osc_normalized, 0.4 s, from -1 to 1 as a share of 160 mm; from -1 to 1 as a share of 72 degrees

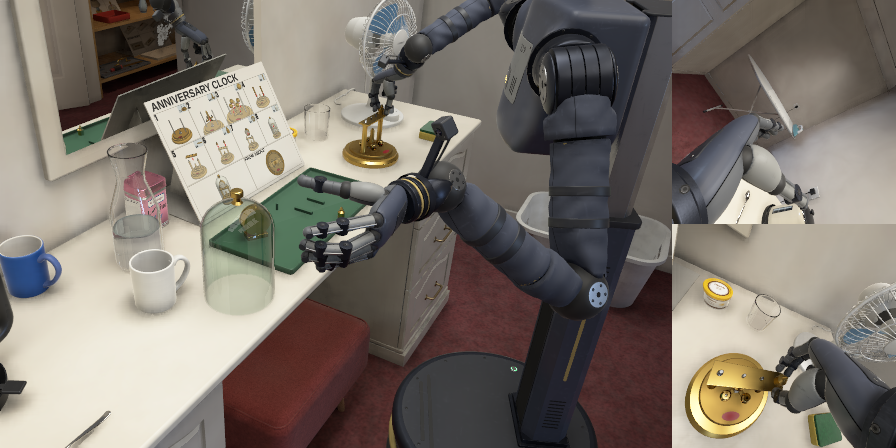R 370 -510 135, 0 0 -100, 67 -74 -1, 23, tips 15 28 125, 24 66 126, 6 66 126, -10 40 66, -21 39 60. L 446 562 390, 97 20 12, 19 -98 10, 96, tips 15 12 123, 21 -106 124, 4 -106 125, -13 -107 122, -28 -104 102. Camera 372 1229 762, 5 -86 -51, -99 -9 5

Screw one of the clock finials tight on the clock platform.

[0.000, 0.000, 0.000, 0.000, 0.000, 0.000, 1.00, 0.001, 0.027, 0.000, 0.001, -0.032, 0.001, 0.000, -0.037, 0.000, 0.000, 0.000, 0.000, 0.000, 0.000, 0.000, 0.000, 0.000, 0.000, 0.000, 0.000, 0.000, -1.00, 0.000, 0.000, 0.000, 0.000, 0.000, 0.000, 0.000, 0.000, 0.000, 0.000, 0.000, 0.000, 0.000, 0.000, 0.000]
